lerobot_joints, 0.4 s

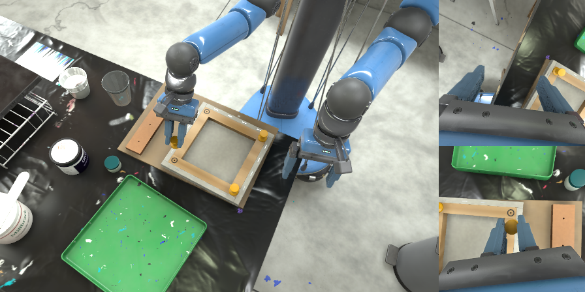R joints 34 1 101 12 -75 154, 486 -437 91, 48 -8 -87, -15 -99 0, 22. L joints -35 30 76 -7 -88 -150, 580 -104 161, 32 -7 -95, -9 -100 4, 94. Torso joints 818. Camera 867 -315 836, -45 0 -89, -9 99 4
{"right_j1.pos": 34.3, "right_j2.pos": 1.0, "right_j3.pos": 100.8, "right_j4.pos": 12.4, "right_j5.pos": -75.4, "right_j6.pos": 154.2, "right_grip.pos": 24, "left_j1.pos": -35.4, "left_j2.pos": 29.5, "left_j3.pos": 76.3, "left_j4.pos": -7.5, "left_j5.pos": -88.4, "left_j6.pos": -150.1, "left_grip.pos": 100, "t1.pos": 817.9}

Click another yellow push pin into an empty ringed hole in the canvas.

{"right_j1.pos": 32.2, "right_j2.pos": 4.7, "right_j3.pos": 94.1, "right_j4.pos": 11.6, "right_j5.pos": -71.9, "right_j6.pos": 155.7, "right_grip.pos": 0, "left_j1.pos": -35.4, "left_j2.pos": 29.5, "left_j3.pos": 76.4, "left_j4.pos": -7.5, "left_j5.pos": -88.4, "left_j6.pos": -150.1, "left_grip.pos": 100, "t1.pos": 817.9}
